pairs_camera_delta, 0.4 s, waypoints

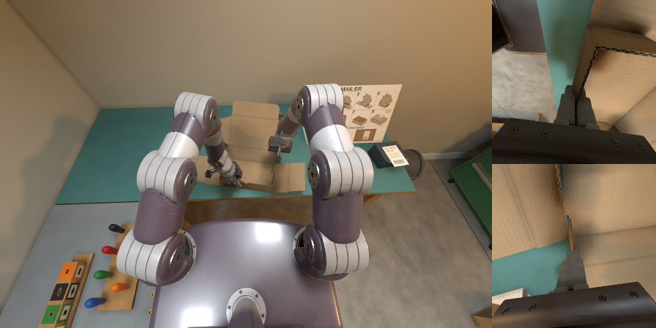R 140 -44 913, -6 39 92, -100 -10 -2, 0. L -35 91 892, 31 51 80, 12 -86 50, 7. Base. Head -2 60. Camera 1626, 0 -51 -86

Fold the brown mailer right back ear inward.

R: position x=+0 y=+11 z=+4 rotation rx=-0.2 ry=+0.5 rz=-0.3 | L: position x=+0 y=+0 z=+4 rotation rx=-0.3 ry=-0.7 rz=-1.0 grip=-7 | base forward=+0 left=+0 turn_left=+0.0 | head pan=+0.0 tilt=-0.2
